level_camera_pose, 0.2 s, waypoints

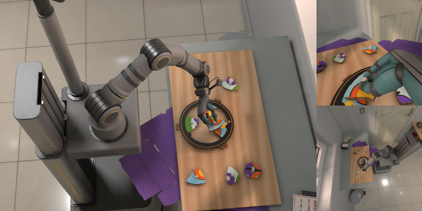R 172 1658 743, 60 64 -48, -62 0 -78, 3, tips 12 28 104, 13 49 105, 5 37 59. Base. Camera 2503, -3 90 44, 100 3 0
R543915436560564452438500422003t500500500i500500500m500500500 B500500500

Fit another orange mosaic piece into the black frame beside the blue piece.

R541915430549564441423500436000t500503499i500497499
